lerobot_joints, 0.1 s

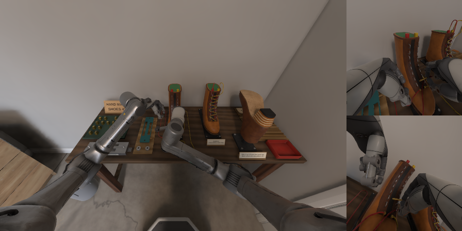R joints 34 12 -53 100 -38 -85 72, 672 -28 133, 61 -13 -78, 76 -17 63, 0, tips 18 42 123, 19 58 125, 7 47 72, -11 45 64. L joints 36 26 -25 107 46 -74 50, 675 62 137, -12 -56 -82, -98 18 1, 5, tips 17 -35 122, 19 -66 123, 7 -47 80, -11 -44 71. Torso joints 672. Base. Head 0 42. Camera 140 2 618, 74 0 -67, 0 -100 0
{"right_j1.pos": 34.0, "right_j2.pos": 12.0, "right_j3.pos": -52.9, "right_j4.pos": 100.3, "right_j5.pos": -38.0, "right_j6.pos": -85.2, "right_j7.pos": 71.7, "right_grip.pos": 0, "right_thumb_x.pos": 18.2, "right_thumb_y.pos": 42.4, "right_thumb_z.pos": 123.5, "right_index_x.pos": 19.1, "right_index_y.pos": 58.1, "right_index_z.pos": 124.8, "right_middle_x.pos": 7.4, "right_middle_y.pos": 47.4, "right_middle_z.pos": 72.4, "right_ring_x.pos": -11.0, "right_ring_y.pos": 44.8, "right_ring_z.pos": 64.3, "left_j1.pos": 36.3, "left_j2.pos": 25.8, "left_j3.pos": -24.9, "left_j4.pos": 107.0, "left_j5.pos": 46.1, "left_j6.pos": -73.8, "left_j7.pos": 49.7, "left_grip.pos": 5, "left_thumb_x.pos": 17.1, "left_thumb_y.pos": -34.9, "left_thumb_z.pos": 122.3, "left_index_x.pos": 18.6, "left_index_y.pos": -66.3, "left_index_z.pos": 123.3, "left_middle_x.pos": 6.6, "left_middle_y.pos": -46.7, "left_middle_z.pos": 80.2, "left_ring_x.pos": -11.0, "left_ring_y.pos": -43.6, "left_ring_z.pos": 70.9, "t1.pos": 672.4, "forward.pos": 0.0, "left.pos": 0.0, "turn_left.pos": 0.0, "pan.pos": 0.0, "tilt.pos": 42.0}

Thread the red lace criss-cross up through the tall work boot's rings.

{"right_j1.pos": 34.6, "right_j2.pos": 10.5, "right_j3.pos": -52.8, "right_j4.pos": 97.6, "right_j5.pos": -38.7, "right_j6.pos": -86.6, "right_j7.pos": 72.3, "right_grip.pos": 0, "right_thumb_x.pos": 19.2, "right_thumb_y.pos": 50.4, "right_thumb_z.pos": 121.0, "right_index_x.pos": 20.1, "right_index_y.pos": 51.3, "right_index_z.pos": 121.8, "right_middle_x.pos": 7.4, "right_middle_y.pos": 47.9, "right_middle_z.pos": 70.3, "right_ring_x.pos": -11.0, "right_ring_y.pos": 45.3, "right_ring_z.pos": 63.2, "left_j1.pos": 37.3, "left_j2.pos": 25.6, "left_j3.pos": -24.7, "left_j4.pos": 104.6, "left_j5.pos": 48.7, "left_j6.pos": -74.1, "left_j7.pos": 48.8, "left_grip.pos": 5, "left_thumb_x.pos": 17.3, "left_thumb_y.pos": -34.2, "left_thumb_z.pos": 121.5, "left_index_x.pos": 18.5, "left_index_y.pos": -65.9, "left_index_z.pos": 123.1, "left_middle_x.pos": 6.5, "left_middle_y.pos": -47.1, "left_middle_z.pos": 79.9, "left_ring_x.pos": -11.0, "left_ring_y.pos": -43.5, "left_ring_z.pos": 70.8, "t1.pos": 672.5, "forward.pos": 0.0, "left.pos": 0.0, "turn_left.pos": 0.0, "pan.pos": 0.0, "tilt.pos": 41.9}
